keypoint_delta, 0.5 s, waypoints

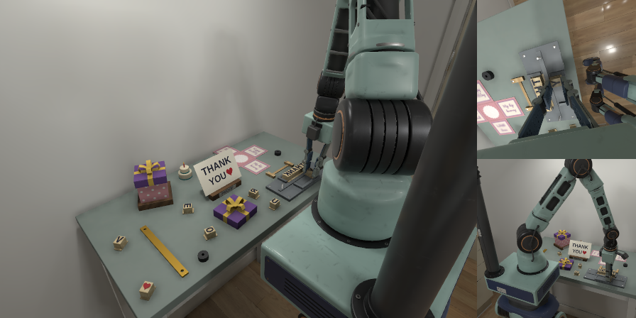R 224 491 756, -7 100 7, 68 10 -73, 23. Base. Camera 1358, -1 51 86, 100 3 0

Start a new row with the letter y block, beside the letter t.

R493506511530506467499498500
